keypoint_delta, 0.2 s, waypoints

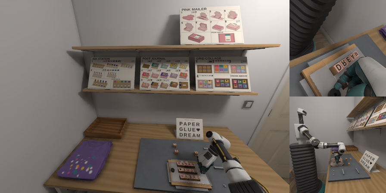R 385 689 407, 0 100 0, -94 0 -35, 10, tips 15 29 124, 15 63 125, 7 45 64, -10 43 57, -22 41 52. Base. Camera 757, 0 37 93, 100 0 0

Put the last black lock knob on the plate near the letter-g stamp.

R501505499492500497510500504t500506498i501494498m500500500r500499500l500500500 B500500500
